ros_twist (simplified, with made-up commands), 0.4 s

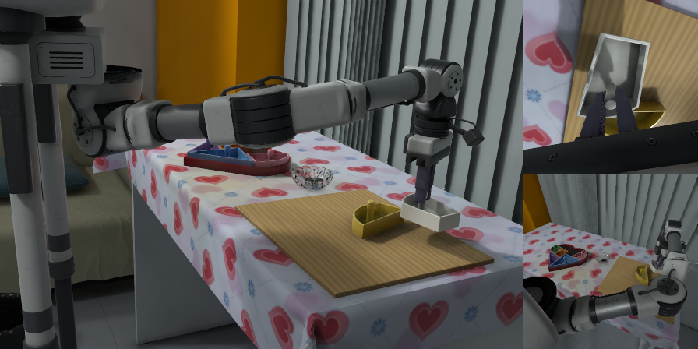R 827 -157 96, 0 0 -100, -74 -67 0, 14. Base. Camera 284 -1081 456, 22 92 -31, 97 -22 4

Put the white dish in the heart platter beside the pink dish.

twist: {linear: {x: -0.062, y: 0.202, z: 0.058}, angular: {x: 0.00, y: 0.00, z: -0.65}}
gripper: {position: 0.008}
cmd_vel: {linear: {x: 0.000, y: 0.000}, angular: {z: 0.000}}
